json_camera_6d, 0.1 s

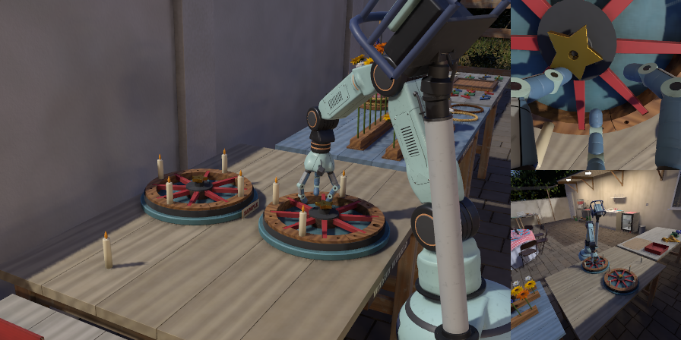R 191 83 1721, -3 94 33, -83 -21 52, 68, tips 0 -39 146, 37 22 147, -38 22 147. Base. Camera 753, 1 -94 -34
{"arm": {"position": [0.191, 0.083, 1.721], "rotation": [-0.555, 0.258, -0.791, -0.831, -0.205, 0.516], "gripper": 0.068, "thumb": [0.000, -0.039, 0.146], "index": [0.037, 0.022, 0.147], "middle": [-0.038, 0.022, 0.147]}, "base": [0.000, 0.000, 0.000]}

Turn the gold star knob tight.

{"arm": {"position": [0.199, 0.092, 1.698], "rotation": [-0.488, 0.272, -0.829, -0.872, -0.183, 0.453], "gripper": 0.070, "thumb": [0.000, -0.044, 0.147], "index": [0.038, 0.022, 0.146], "middle": [-0.037, 0.022, 0.147]}, "base": [0.000, 0.000, 0.000]}
